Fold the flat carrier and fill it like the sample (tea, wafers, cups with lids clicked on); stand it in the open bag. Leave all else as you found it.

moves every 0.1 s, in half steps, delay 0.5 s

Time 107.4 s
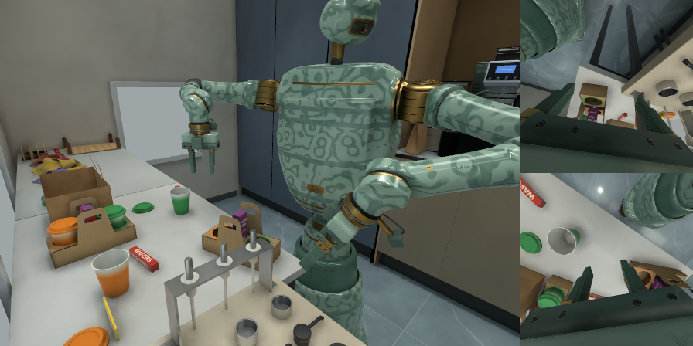C519 R452567459500600498600500493051e436504526 L533586371458585530442500419110e625521355

R437560592503476501500e547532540
R447590577503482501500e534532525
R459602562503484501500e521526513
R469598551501488502500e505510502
R478574535501492502500e496496497
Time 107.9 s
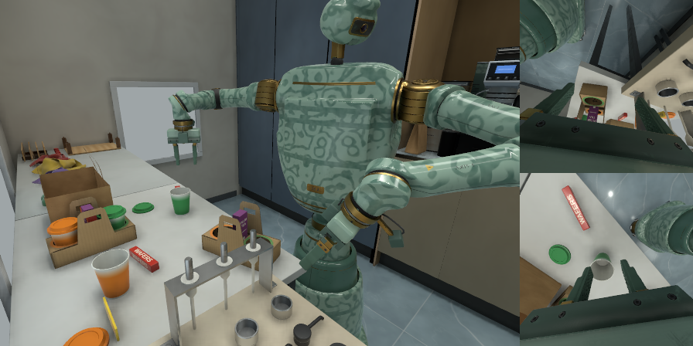C519 R431570488501600498598500519051e453513555 L533586371458585530442500419110e625521355

R487546521501494502500e494490497
R493522513e494488497
Re496494497
R500500500
hold
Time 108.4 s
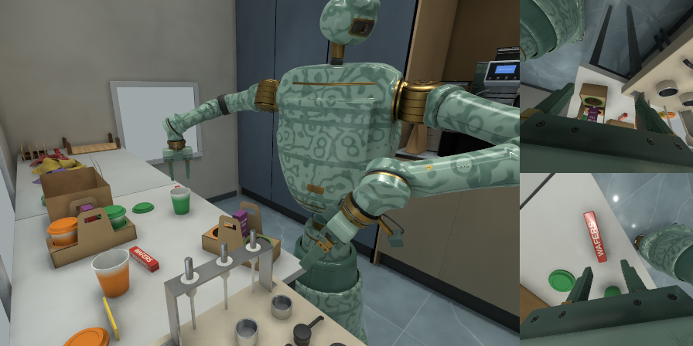C519 R419593505501600499594499533051e461520561 L533586371458585530442500419110e625521355

hold
hold
R493516504
R488532507e481484486
R488544507e471478477
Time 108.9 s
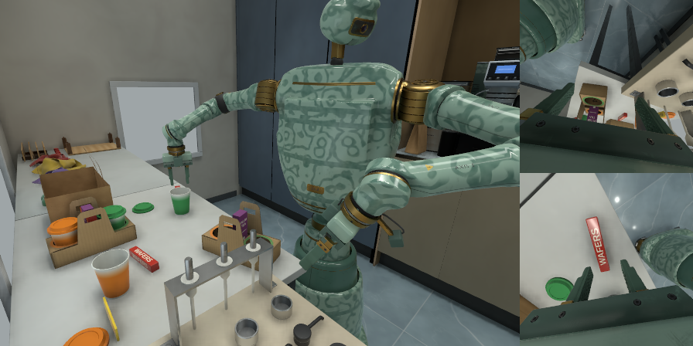C519 R418597506500600500594500535051e460518560 L533586371458585530442500419110e625521355

R490550503e468482472
R495546503e471488473
R499536503e479490479
R501520502
hold
hold
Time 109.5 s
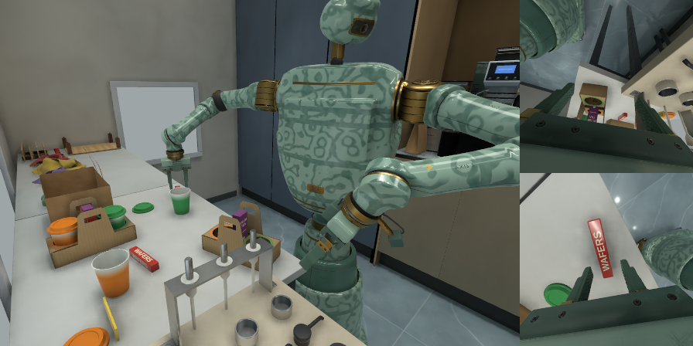C519 R416603507501600500594500535051e456515558 L533586371458585530442500419110e625521355

R502498499501500502478
R502500499
hold
hold
hold
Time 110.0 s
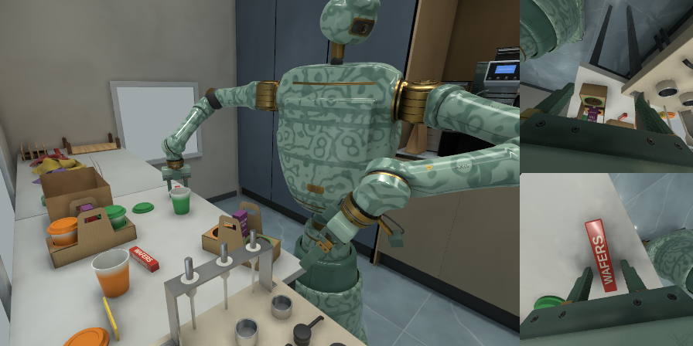C519 R415611507500600500594500535051e451513553 L533586371458585530442500419110e625521355

hold
R500500500499500498497
R500500500499500498496
hold
R501498502500500500497
hold
R500500500501500502497
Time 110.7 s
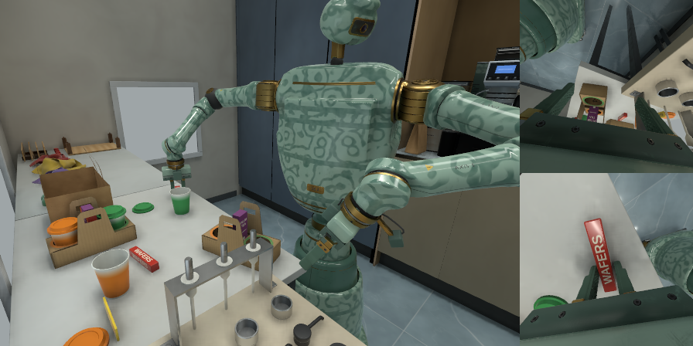C519 R415611507500600500594500535029e451513553 L533586371458585530442500419110e625521355

R500500500
hold
hold
hold
R500482500e501492506 L491488509507488496494
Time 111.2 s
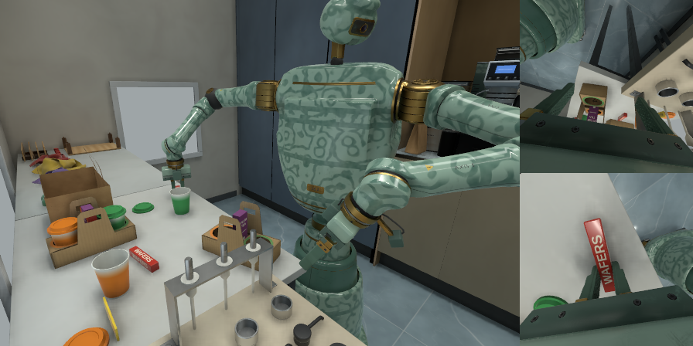C519 R415611507500600500594500535022e451513553 L533586371458585530442500419110e625521355

R500460500e509490513 L477474520515474494479
R502436499499502498500 L456452536526452490500
R503418494499504498500 L439434550539434483483
R510404485498510496500 L429424558546424479500
R517394472499520494500 L425422560549420477484
R525386459497528490500 L427420559554420477500
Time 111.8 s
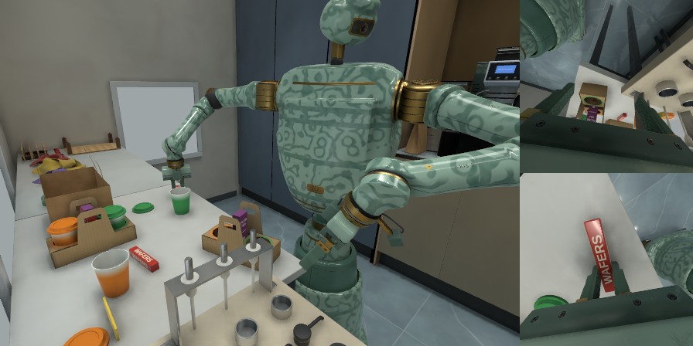C519 R415610507500600500594500535021e452513553 L532585372458585531445502417108e625520355

R535384444496536489500e496492497 L427420559555422479494e432440501
R550400425498552483500e480494481 L429422558555426479500e433432507
R564422405498566476500 L433428553552430478500e436436513
R574454390500574470500 L449446540541446484500
R582478379500580468500 L468464525526466490500
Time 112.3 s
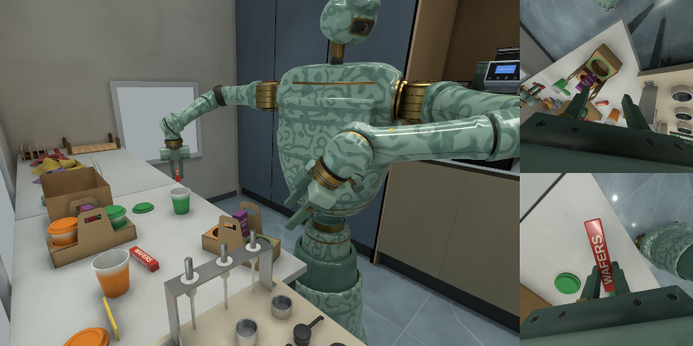C519 R417587504502600499596498527021e458510560 L516568384451581532503538408056e611511352

R585492377504582466500 L485482510511484496500
R587496376506582462500
R584496376512582459500 L503500501501500502500
R584496376515580457500 L502500499
R584498376519578455500
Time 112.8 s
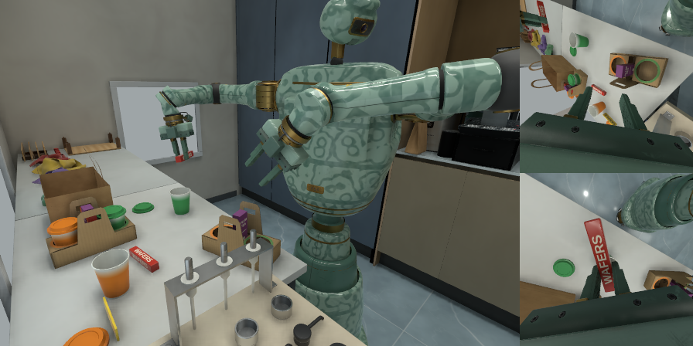C519 R431564483517598492596481478021e452507554 L497549398444575534560566454050e594495355

R583500377522576453500e466512405
R581502378526574451500e472510404
R581504378527572451500e479512400
R578514384530566451500
R569522398528558455500
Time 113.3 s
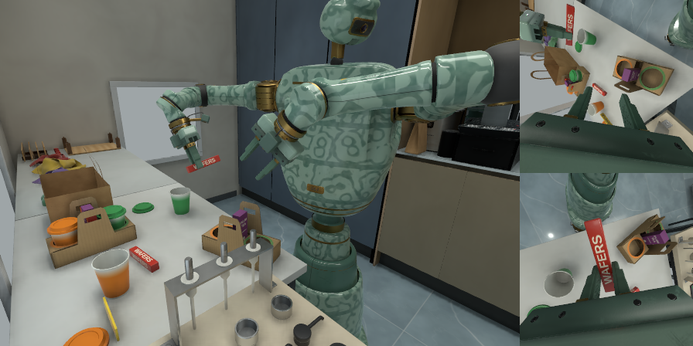C519 R453562451539590479545462419021e439510534 L495546399442574534564567463050e592494355

R551520426520542466500
R531514453513526479500
R515508478506514490500
R505502493
hold
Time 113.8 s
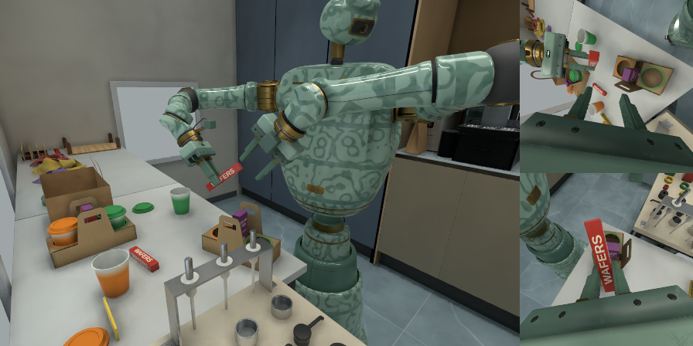C519 R474564419559574468471482406021e432513507 L495547399442574534564567462050e592494355

hold
hold
L496512502
L490528503
L485536506501500502500
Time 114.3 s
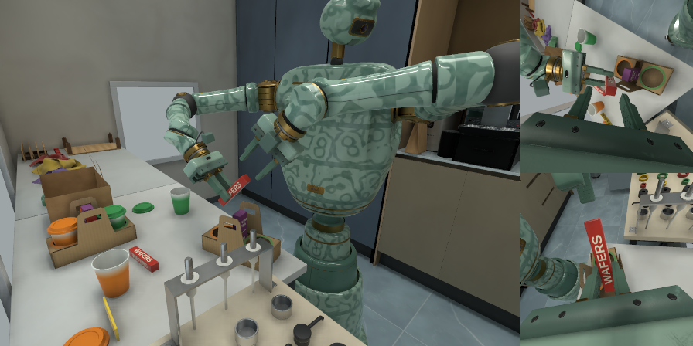C519 R482567408564567463449500414021e432517498 L495546399442574534564567462050e592494355

L481536511
L480532513501498502500
L482524512
L490512508500500500500
L496504502
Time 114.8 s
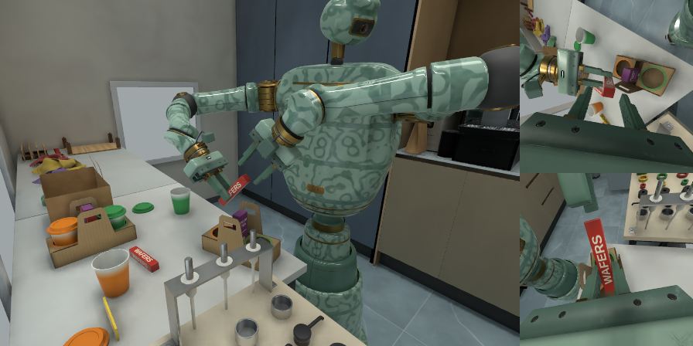C519 R482567408564567462449500414021e432517498 L494551399442574534564567462050e591495355

hold
L501498502500500500481
hold
L500500500
hold
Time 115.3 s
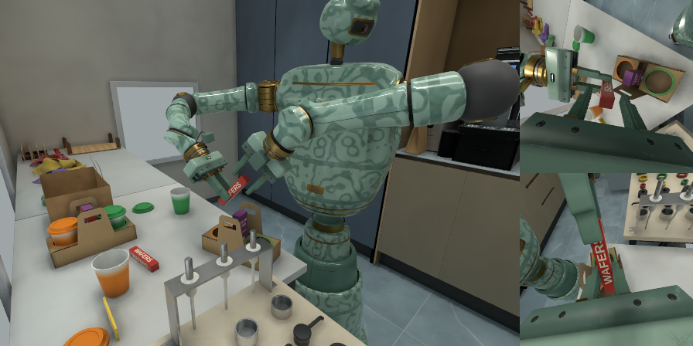C519 R482567408564567462449500414021e432517498 L489557402442574534564568463050e585500356

hold
hold
L501498502500500500497
L501498502500500500496
hold
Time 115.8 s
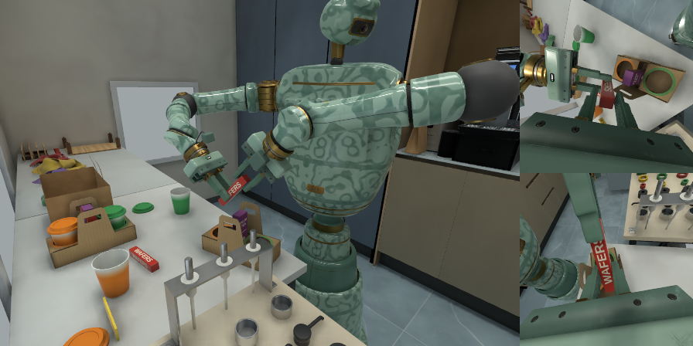C519 R482567408564567462449500414021e432517498 L489557402442574534564568463031e585500356

L503500501500500500497
hold
L500500500500500500497
hold
hold
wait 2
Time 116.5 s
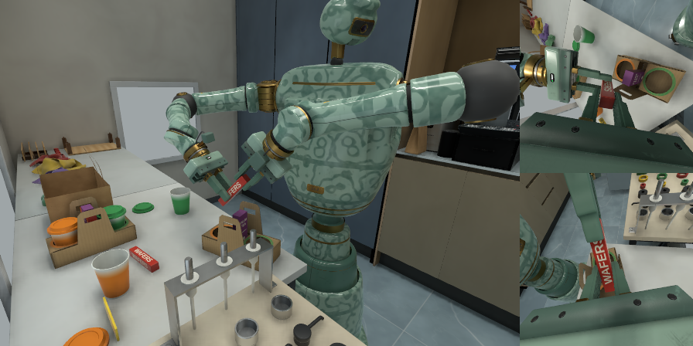C519 R482567408564567462449500414021e432517498 L489557402442574534564568463024e585500356

R501500502500498500522
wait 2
L501498502500500500497
L501498502500500500496
L501498502500500500508
R495492503 L500492500499500498500
